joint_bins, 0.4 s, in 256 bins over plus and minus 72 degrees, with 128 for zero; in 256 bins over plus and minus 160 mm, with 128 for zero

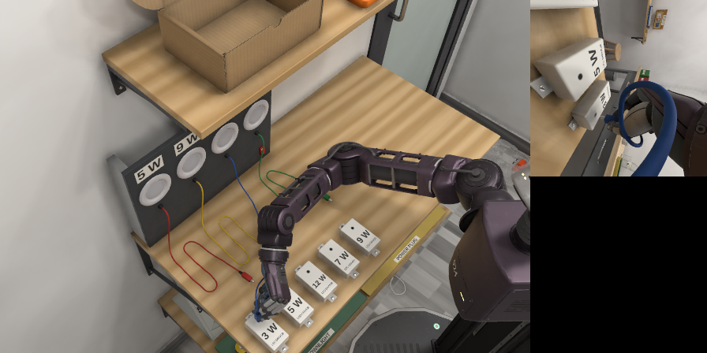R joints 62 35 -62 95 102 -52 -102, 529 25 67, 59 48 -64, -63 78 1, 2, tips 14 29 104, 14 49 106, 5 38 53, -9 36 47, -18 35 43. Torso joints 598. Base. Camera 531 448 1132, -2 -59 -81, -100 2 1

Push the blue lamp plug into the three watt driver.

126 128 129 126 131 127 126 1 128 128 128 128 128 128 128 128 128 128 128 128 128 128 128 128 128 128 128
